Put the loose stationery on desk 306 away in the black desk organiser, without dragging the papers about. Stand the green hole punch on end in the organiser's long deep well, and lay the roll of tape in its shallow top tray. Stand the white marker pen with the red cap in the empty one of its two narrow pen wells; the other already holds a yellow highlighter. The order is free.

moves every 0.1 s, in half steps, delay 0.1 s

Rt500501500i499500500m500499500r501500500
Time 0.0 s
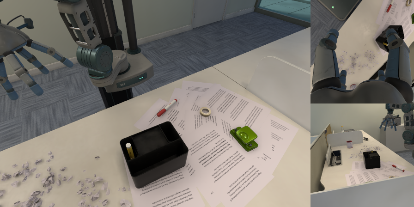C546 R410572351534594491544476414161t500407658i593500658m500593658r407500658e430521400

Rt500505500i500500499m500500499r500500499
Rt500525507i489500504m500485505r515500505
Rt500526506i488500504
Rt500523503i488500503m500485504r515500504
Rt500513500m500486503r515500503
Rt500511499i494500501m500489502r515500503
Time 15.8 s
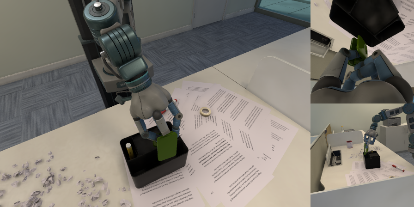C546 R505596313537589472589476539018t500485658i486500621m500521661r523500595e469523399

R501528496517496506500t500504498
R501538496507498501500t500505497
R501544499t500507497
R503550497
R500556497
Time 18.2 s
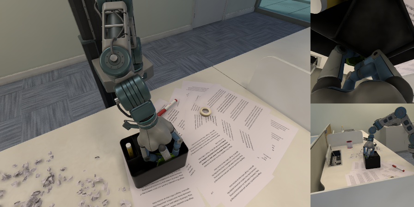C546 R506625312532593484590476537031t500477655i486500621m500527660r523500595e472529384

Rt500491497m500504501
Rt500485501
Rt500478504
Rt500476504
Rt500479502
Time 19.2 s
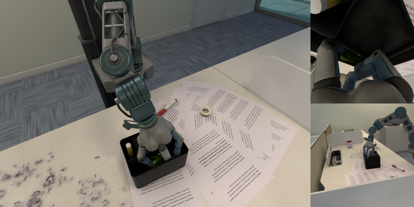C546 R506624312532593484590476537064t500450657i486500621m500533661r523500595e472529384

Rt500502500
R500498500
R499488499t500499500
R494474497
R492452497
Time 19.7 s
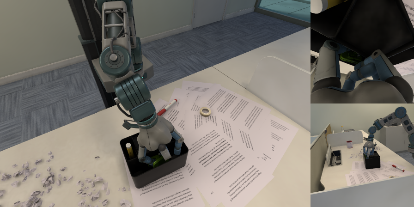C546 R506623312532593484590476537061t500453657i486500621m500533661r523500595e471529385

R492436500
R504428516504510496500
R517434534510520490500
R531452551519534485500m500501498
R539472563524544479500m500503498
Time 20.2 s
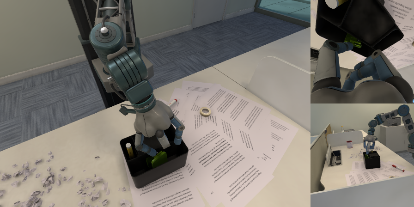C546 R507607317535592484592470527062t500453657i486500621m500533661r523500595e470525393

R547490568528548478500
R550500571530548479500m500501498
R552506570531548478500
R549510570533548479500
R547510568534548480500
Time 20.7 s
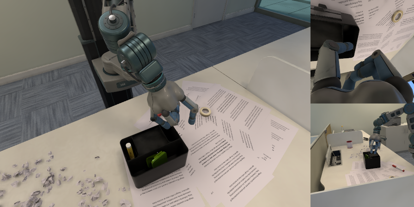C546 R519605333545588489587453482063t500453657i486500621m500535658r523500595e472522402

R549512570536546482500
R547518568537546481500
R546526567538544482500
R546534564540544483500
R545540563540544483500e521504510
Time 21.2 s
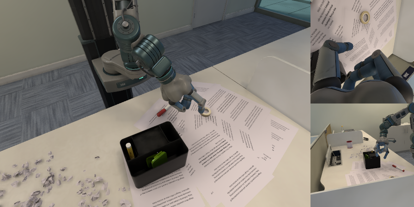C546 R533610353558582495557456430063t500453657i486500621m500534658r523500595e476521411

R539544560541542485500
R538548558541542485500
R538554555543540486500
R536556554543538486500
R528550546537532489500e521518470
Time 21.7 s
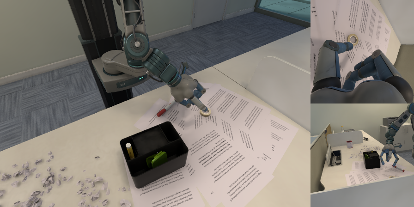C546 R544623369568574501519484403063t500453657i486500621m500534658r523500595e481524407

R521540536527524493500e520520480
R513522521516512496500e511512489
Re504506496
hold
R500500500
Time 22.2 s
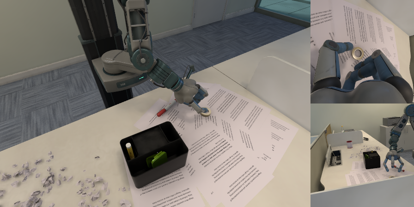C546 R548629375571570503504500400063t500453657i486500621m500534658r523500595e483527404

hold
Rt500504500m500508500
hold
Rm500507500
hold
hold
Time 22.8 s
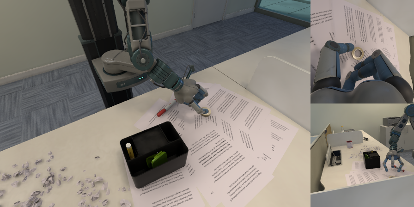C546 R548629375571570503505500400068t500456657i486500621m500542658r523500595e483527404

hold
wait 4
R507514501
R516530502
R520540503e519524476
R517538503
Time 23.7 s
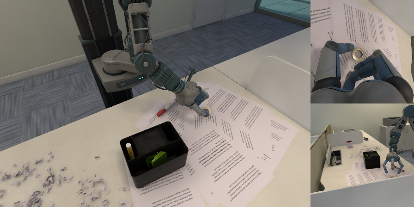C546 R551635375571570504505500400068t500456657i486500621m500543658r523500595e486530400

R513534502
R508530500
R506522500
R504514501
hold
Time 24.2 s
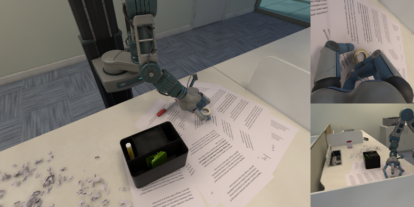C546 R553642375571570504505500400068t500456657i486500621m500543658r523500595e488534395

hold
hold
hold
Rt500511500m500494501
hold
Rm500494501
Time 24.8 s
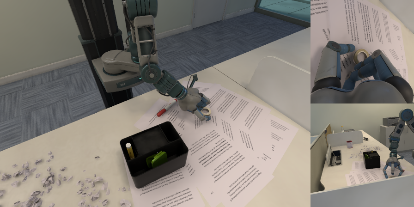C546 R553642375571570503505500400056t500465657i486500621m500539658r523500595e489534395

Rm500492500
Rm500492499
Rm500491499
Rm500492499
Rt500503500m500492499
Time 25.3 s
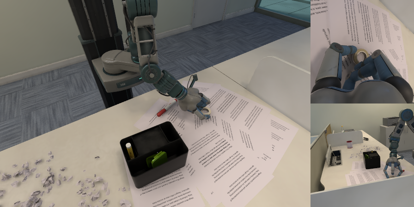C546 R553642375571570503505500400048t500466658i486500621m500532659r523500595e489534395

Rt500505500m500491499
Rt500507499
Rt500508498
Rt500509497
hold
hold
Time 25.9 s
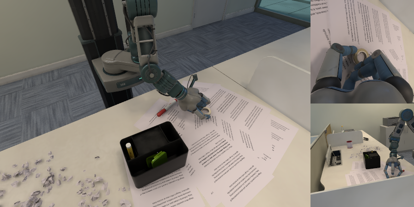C546 R553642375571570503505500400046t500468658i486500621m500533661r523500595e489534395

hold
R500492500
R499480499499502501500
R496460496500508503500
R489442491501516504500
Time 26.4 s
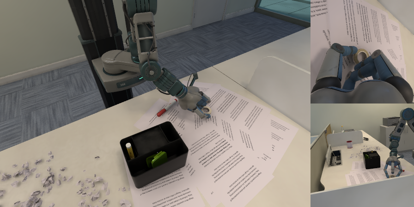C546 R553637375571571501502500400046t500468658i486500621m500533661r523500595e488531400

R472426480501528507500e484458600
R456420470503536509500
R442426458503540509500
R433438448501540507500
R426448444500540506500
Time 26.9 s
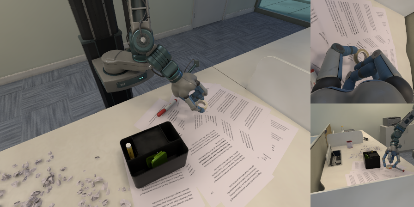C546 R540619366563575482471501404046t500468658i486500621m500533661r523500595e483522424

R423456444500540506500
R423460441500542503500
R421462440499542501500
R421466440497540500500
R420472438497540500500
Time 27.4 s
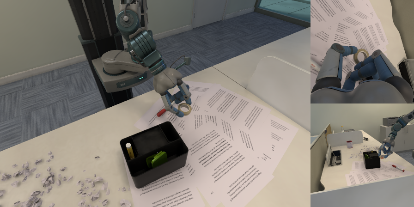C546 R519608350551576460438499421046t500468658i486500621m500533661r523500595e480520434

R420478438496540499500
R417484438494542497500
R416494437493542496500
R418502440492538494500
R434506450493532496500
